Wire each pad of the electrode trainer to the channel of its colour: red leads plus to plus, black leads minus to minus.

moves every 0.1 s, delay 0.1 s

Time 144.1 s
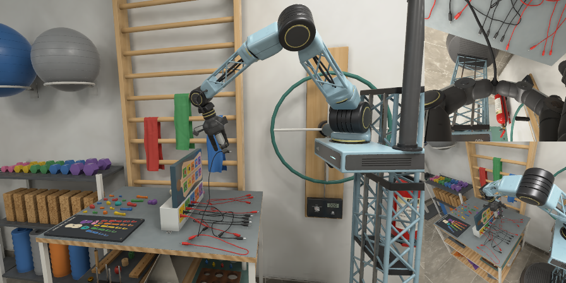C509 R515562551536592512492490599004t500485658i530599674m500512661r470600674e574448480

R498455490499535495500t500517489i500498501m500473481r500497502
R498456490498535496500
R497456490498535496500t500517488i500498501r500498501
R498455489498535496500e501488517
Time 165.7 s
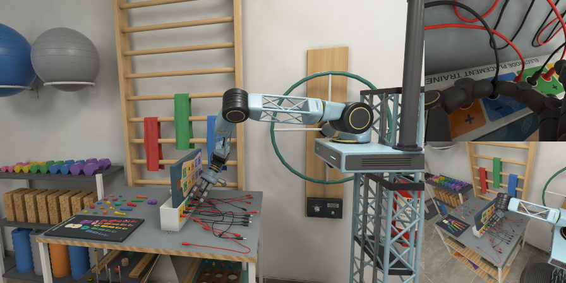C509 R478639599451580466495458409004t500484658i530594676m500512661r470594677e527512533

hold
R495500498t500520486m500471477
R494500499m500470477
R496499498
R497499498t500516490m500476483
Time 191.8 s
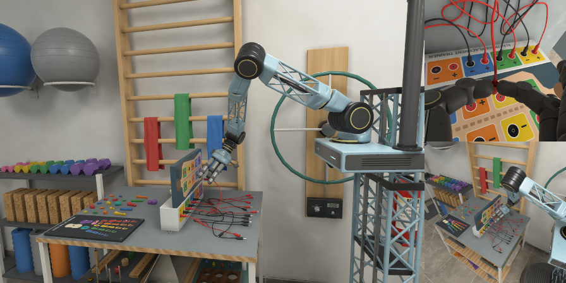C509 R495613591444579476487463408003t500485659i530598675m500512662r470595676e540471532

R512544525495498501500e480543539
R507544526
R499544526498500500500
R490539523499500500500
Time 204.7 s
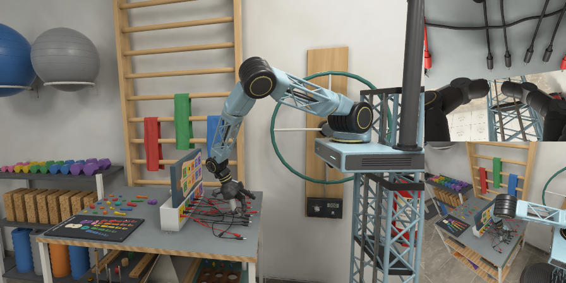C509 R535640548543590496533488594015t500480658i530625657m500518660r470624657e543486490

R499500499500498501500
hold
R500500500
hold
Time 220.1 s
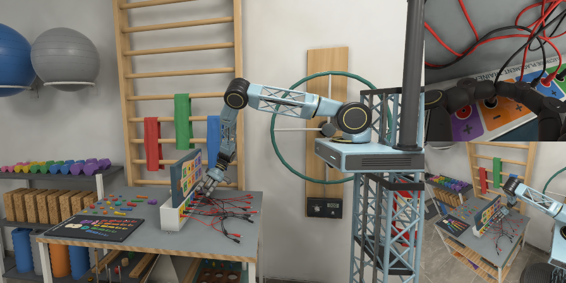C509 R486641618448579468492459409000t500488656i530616664m500509659r470615665e533498566

R489498502i500492505r500493505
R487499502i500492505r500496502
R486498502t500517490i500492505r500497502
R489498502i500492505r500498501
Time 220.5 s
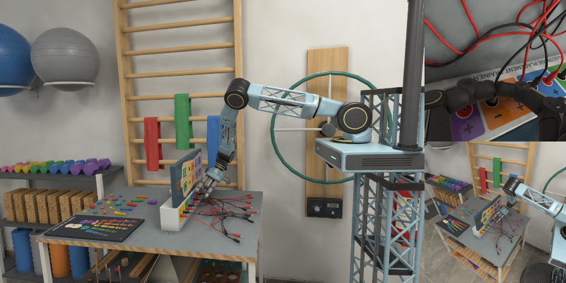C509 R484641619448579468492459409000t500488656i530606670m500509659r470607671e533499567

R489497501i500492504r500495503
R491498501r500496502
R495498501
R499498500i500496501r500497501
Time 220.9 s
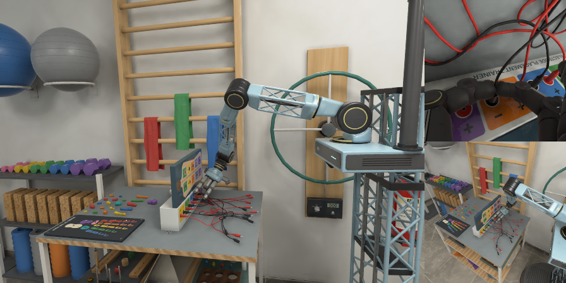C509 R484641619448579469492459409000t500488656i530598675m500509659r470603673e533498567

R502498499r500496502
R502498499
R502499499t500517489r500495502
hold
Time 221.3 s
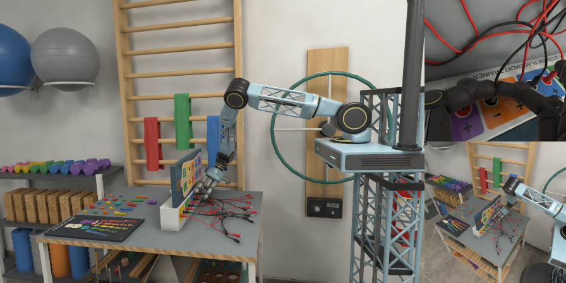C509 R485641618448579468492459409000t500488656i530594676m500509659r470599675e533498566

hold
Rt500515490i500503499m500474481r500502499
Rt500506496i500515493m500487491r500514493
Rt500496500i500524486m500503499r500521488
Rt500492502i500521487m500510501
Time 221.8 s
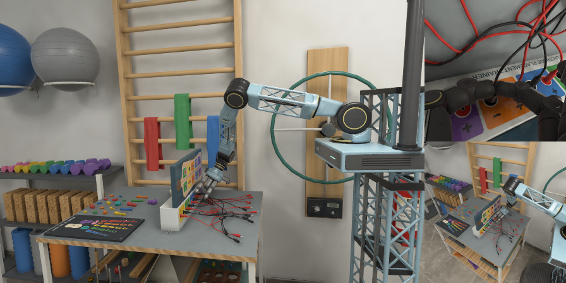C509 R485641618448579468492458409000t500487657i530602673m500509659r470604672e533498566

Rt500491501i500516489m500511500r500513491
Ri500510492m500509501r500507494
Rt500497500i500507495m500503500r500505495
Rr500505496
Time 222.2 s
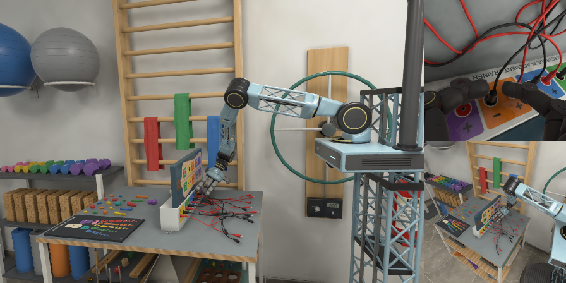C509 R485641618448579468492459409017t500479658i530623659m500519660r470618663e533498566

R503497500t500498500i500503497m500501500r500508493e499500495
R509492499500501500500e500495494
R519487499501505499500i500501499r500505496e503483493
R531482501502510499500e506473491
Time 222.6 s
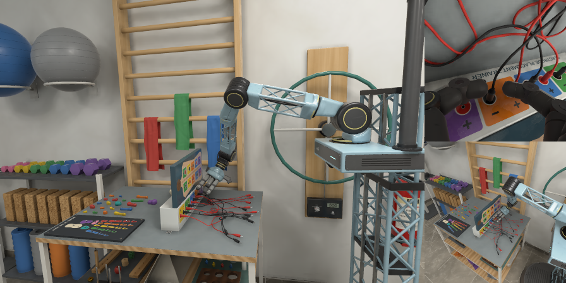C509 R488638618447580470490459409020t500477657i530625657m500520660r470625657e534495564

R540484504503518499500
R544490508503525498500
R544496511504530497500
R543499514504532496500
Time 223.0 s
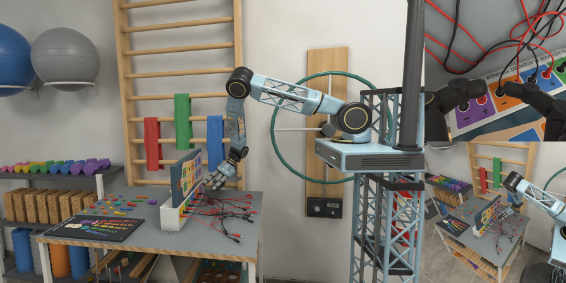C509 R505633621443582491461463416020t500477658i530625657m500521660r470625657e536484559

R542500514504532495500e501489478
R540500515503533495500e500492476
R539501515503533495500e500493477
R537501516503534494500e501493480
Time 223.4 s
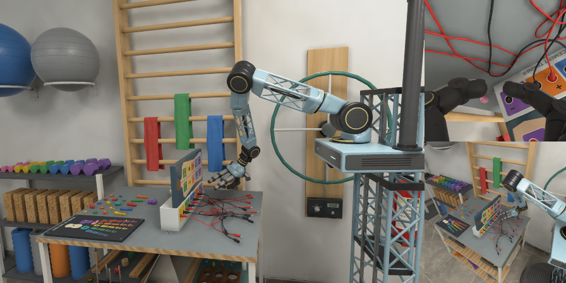C509 R522634628451585519426470440020t500477658i530625657m500521660r470625657e537480552

R534501517502534494500e501493483
R531501518501535494500
R529503519501535493500
R527505520500535493500
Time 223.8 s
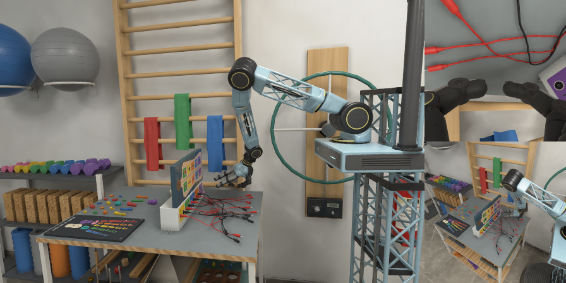C509 R534634634468587537406476476020t500477658i530625657m500521660r470625657e537477548

R526507520499535493500
R526508520498535494500
R524509519498533494500
R521510518498529495500
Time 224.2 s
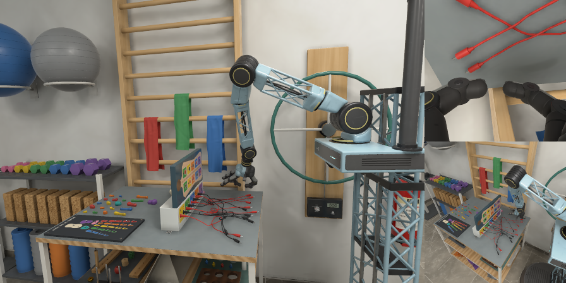C509 R548637643500590544405486529021t500477658i530625657m500521660r470625657e541473558

R516508514498523496500
R512506510498516498500
R506503505499509499500
hold
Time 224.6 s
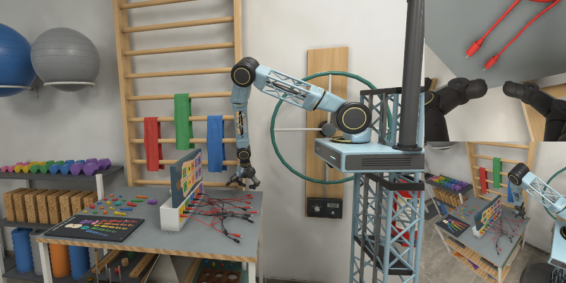C509 R553640647513591540415490551021t500477658i530625657m500521660r470625657e543473568

R500500500
hold
hold
R500505500502500499500
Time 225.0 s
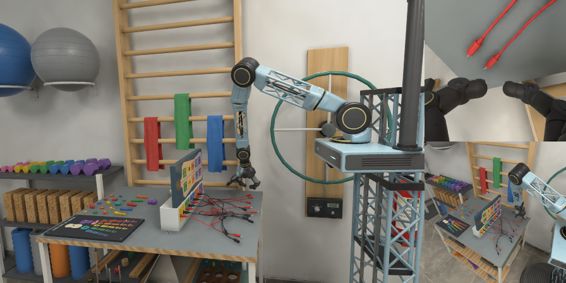C509 R553640647514591540415490552021t500477658i530625657m500521660r470625657e543473568

R500510500505501497500
R500518499507502496500
R500522500508502496500
R501523501
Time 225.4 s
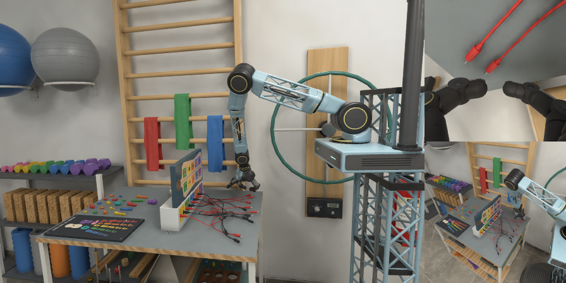C509 R553645647518587545416490553021t500477658i530625657m500521660r470625657e538481561

R501521501
R501517502501500500500
R501513501
R500507500
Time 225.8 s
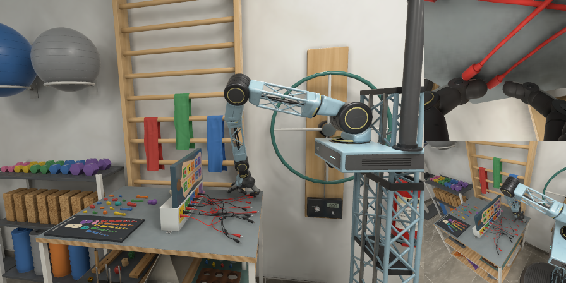C509 R554653648520585548416490553020t500477657i530625657m500521660r470625657e532495556

hold
hold
Rt500499502
hold
R497501499
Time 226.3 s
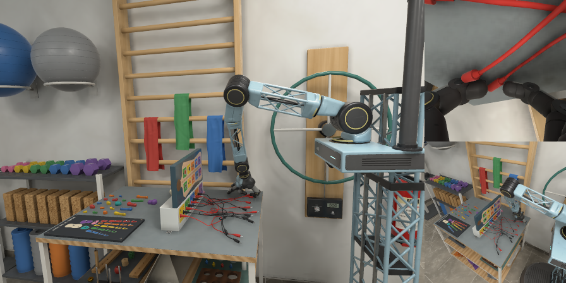C509 R554654648520585548416490553020t500477657i530625657m500521660r470625657e532495556

R496500499
R497501499t500498502
R498503499t500499502
Rt500501501m500498500
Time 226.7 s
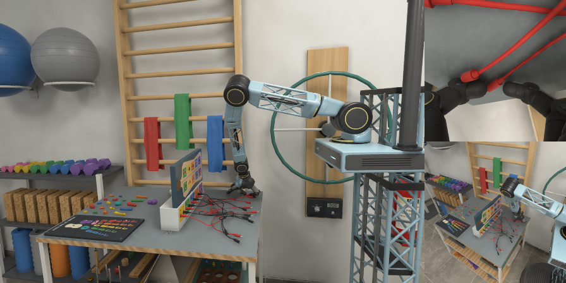C509 R554653648520585548416490553020t500477657i530625657m500521660r470625657e532495555

Rt500504501m500495500
hold
R498503500t500504500m500495500
Rm500499500
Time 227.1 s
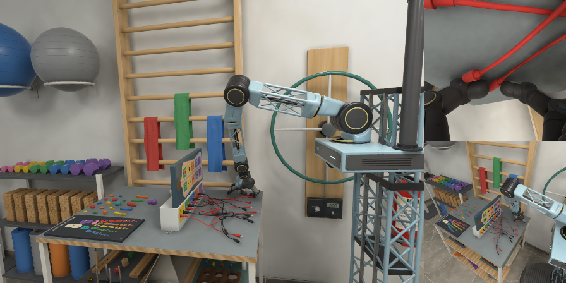C509 R554653647520585548416490553013t500480657i530625657m500516660r470625657e532495556

Rt500503501m500501500
Rt500498501m500499500
Rt500499500i500496504m500495498r500497503
R498501501t500500499i500493506r500493506
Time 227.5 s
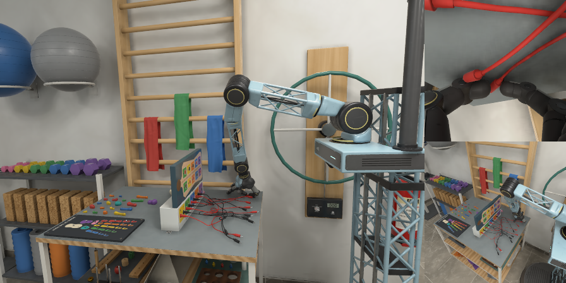C509 R554654647520585548416490553011t500481657i530625657m500515660r470624657e532495556

R499498500t500501500i500493506m500495498r500493506
R499494500t500502500i500492506r500492506
R500490500i500492506m500497499r500492506
R500488500i500492506m500498500r500492506
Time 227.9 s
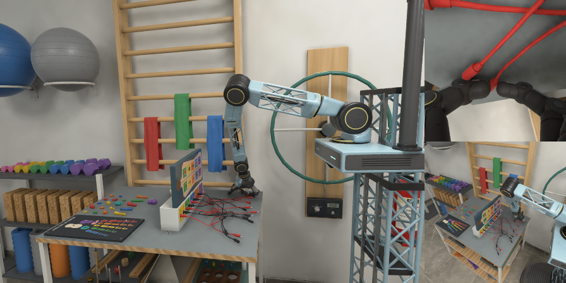C509 R553652647520585548416490553007t500482657i530617663m500512658r470616664e532494555

Rt500501500i500492505m500499500r500493505
R500497500i500495503r500497502
Rt500502500i500498501m500499500r500500499
Rr500501499
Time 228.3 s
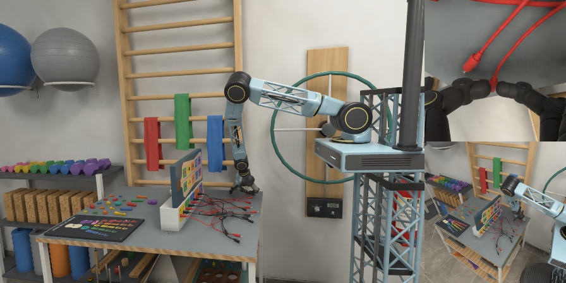C509 R553650647519585548416489553006t500482657i530608669m500511659r470609669e533491555

Ri500502499r500500499
R500495500500499500500t500503499i500499500m500495498r500498501
R500488499500498500500t500504498i500494503m500493496r500493504
R500480497500493501500i500492505r500493504
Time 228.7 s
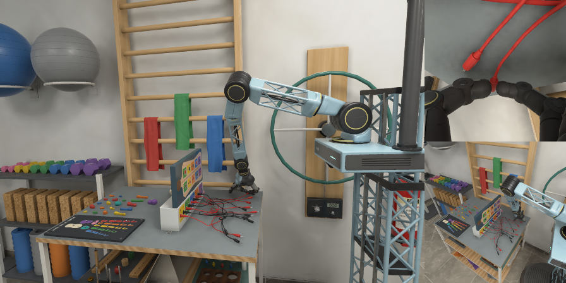C509 R553648647519585548415489552005t500483657i530607670m500511659r470608669e533489554

R500475494499486503500t500505498i500492504m500493497r500492504
R500477492498478505500i500493504r500492504
R500485490497470506500i500493503m500492496e503489490
R499494487495465506500t500506497m500490495r500495503e499501496
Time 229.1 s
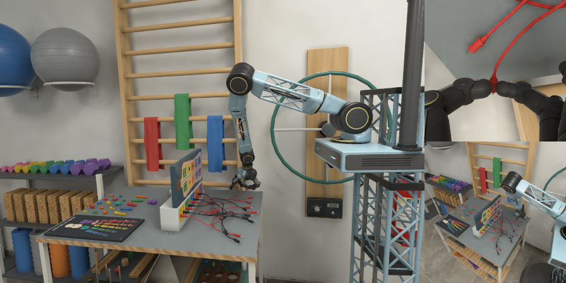C509 R552639645500587549405485526004t500483658i530598674m500511660r470599674e536482550

R499498486494463506500t500507496m500488494r500496502e498507506
R499499486494463506500t500509495m500487492e499508518
R500500487493462505500t500510494i500499501m500486491e501508528
R500501486493462504500t500511494m500484490e503507534
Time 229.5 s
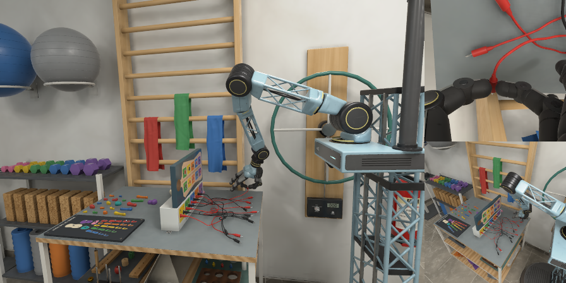C509 R551638638471590534405478478004t500483658i530596676m500510660r470595676e535484554

R500501487493462503500e504508536
R500501487493462502500t500512494m500483490e504508535
R499501487492462501500t500512493e504508532
R499501487493462500500e503510526
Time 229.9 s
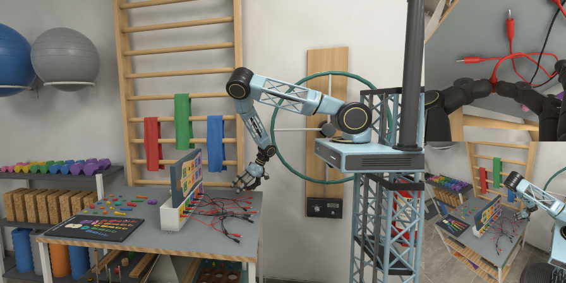C509 R550638632458590506429472435004t500483659i530595676m500510660r470595676e536487566

R499501487493462499500
R499500488494462498500
R499501488495462498500
R499501488496461498500e496514501
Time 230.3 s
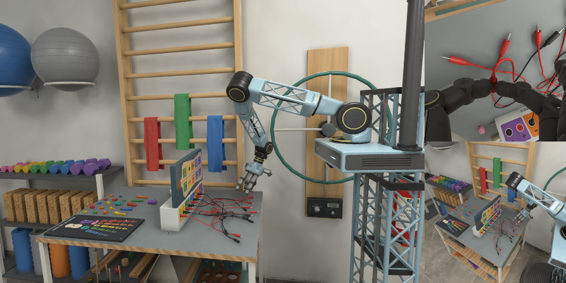C509 R550638627462591481464467413004t500483659i530595676m500510660r470595676e537490571

R499501487497461498500e494515495
R498500487497462497500e493514490
R498500486498463498500e493512487
R499501488499463498500e492512482
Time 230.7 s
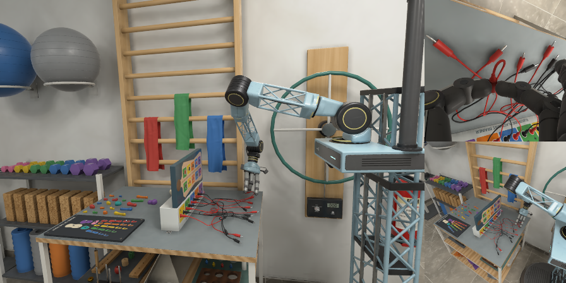C509 R550638621481590462513463408004t500483659i530595676m500510660r470595676e535495570

R499501488500463499500
R498500492500463499500
R500500497500463500500
R501500502500464500500
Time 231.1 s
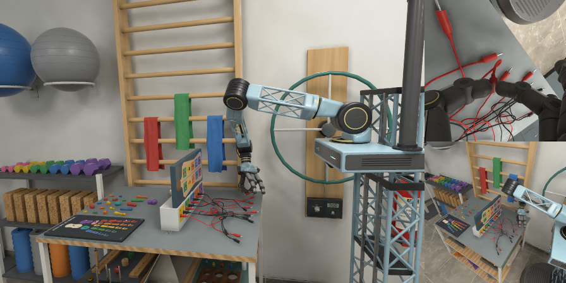C509 R550638617503590457557463427004t500483659i530595676m500510660r470595676e532499562

R502500503500464501500
R502500503499464502500
R502500504499464502500e497504485
R502500504499465503500e497504483
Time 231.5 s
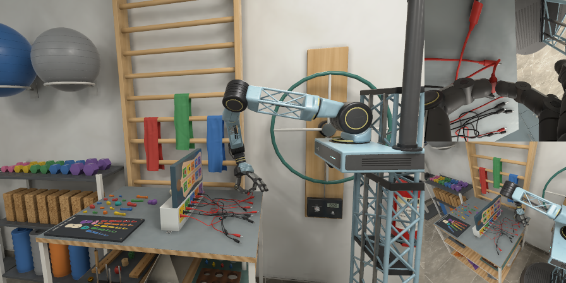C509 R551639618524590464589464470004t500483659i530595676m500510660r470595676e530501556

R501500504498465503500
R502500504497465503500
R502500505497465503500
R502500504496465502500
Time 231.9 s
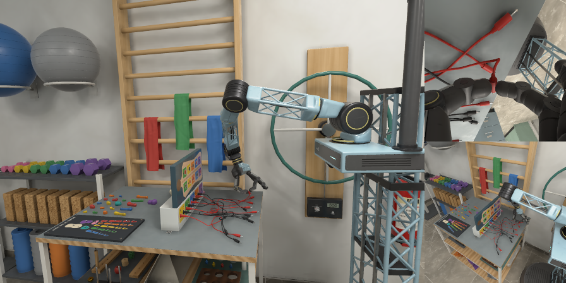C509 R552639621535590475593469517004t500483659i530595676m500510660r470595676e530501550

R501499503495465502500
R501500503494466501500
R502500504493466501500
R502500504493466500500
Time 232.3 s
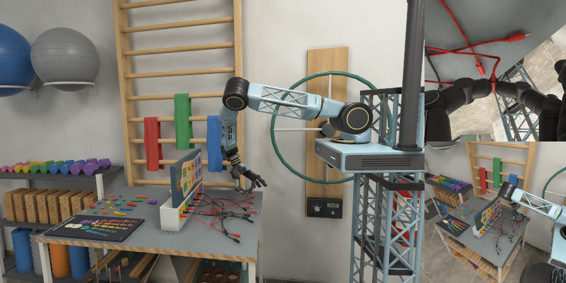C509 R553639622542590486574475562004t500483659i530595676m500510660r470595676e530498547

R502500504493465499500
R502502504493465498500
R501505503493465497500
R501510503493466496500t500513491m500484491
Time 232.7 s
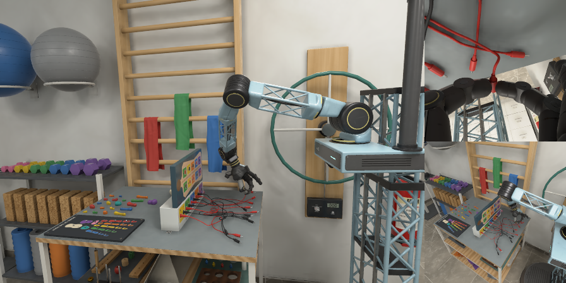C509 R554639624547588497541481589004t500483659i530595676m500510660r470595676e530496545

R501515503494466495500
R501520503495471495500
R501524502497477495500
R501523502498485497500
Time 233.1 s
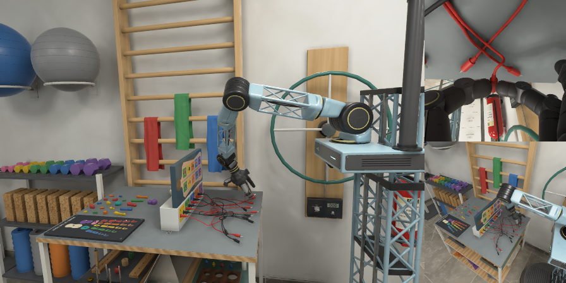C509 R555647626551585512495489599004t500484659i530595676m500511660r470595676e529501541

R501518501499491498500
R500510501
R500507499
Rt500511493m500482489
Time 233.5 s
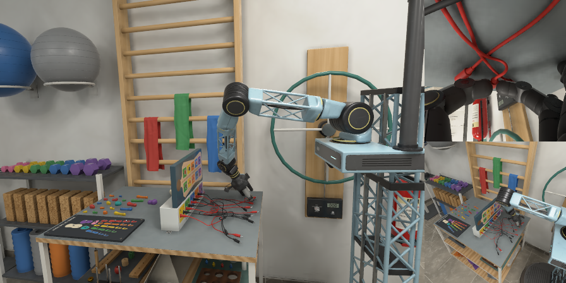C509 R555651626551584518487487598004t500484658i530599674m500511661r470595676e528505539

hold
hold
hold
R499506500
R499508500t500508495i500497501m500486491
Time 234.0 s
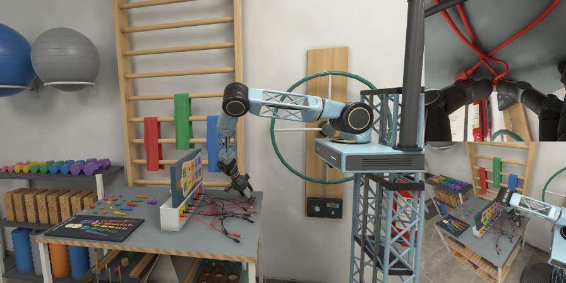C509 R555651626551584518487487598004t500484658i530599674m500511661r470595676e528505539

R499508500497499499500t500503498i500499501m500495497
Rt500499500i500499500m500499500
Ri500499501m500501500
Rt500498501i500498501
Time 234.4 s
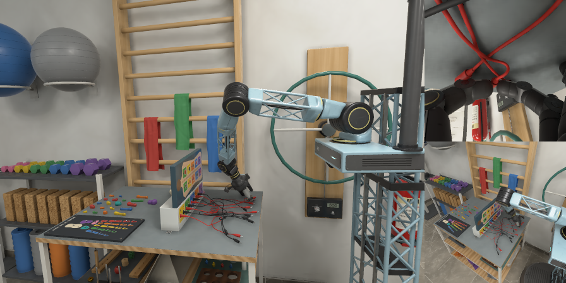C509 R555651626551584518486488598004t500484657i530601673m500512662r470595676e528505539

Rt500497501m500502500
Rt500495501m500503500
Rt500491501i500505497m500508499r500510495
Rt500491502i500514491r500516491
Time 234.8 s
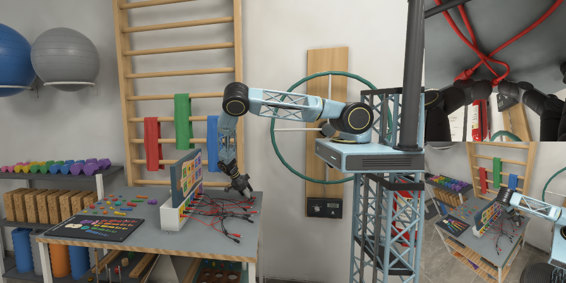C509 R555651626550585517486488598009t500483656i530602673m500515661r470596675e528505540

Rt500491503i500515490m500504499r500517491
Rt500491503i500521484m500500499r500516490
Rt500492504i500514490r500513491
Ri500507495r500511491
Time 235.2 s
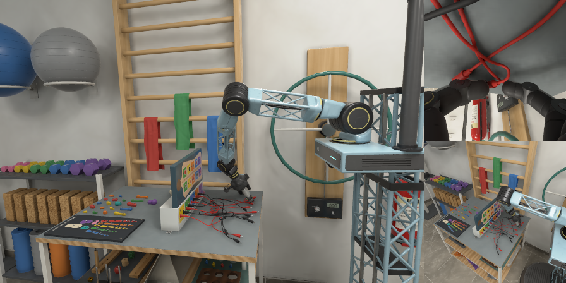C509 R554652626551585515486491599017t500479656i530620660m500519660r470615665e528505542

Rt500493505i500501499
Rr500505496
hold
hold
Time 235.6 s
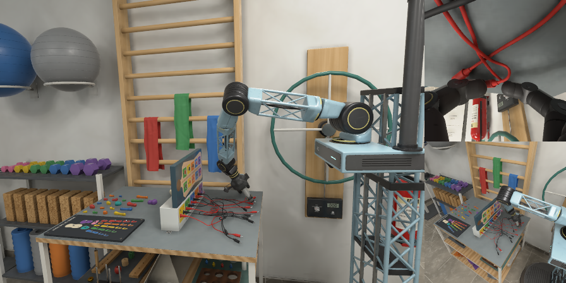C509 R554652626551585514485492599019t500476658i530624657m500519660r470625657e528504543

R502506499t500496503
R502501499t500497503i500501500
R502493499503501500500
R501479499503501502500t500498502
R501468499502500504500t500502500
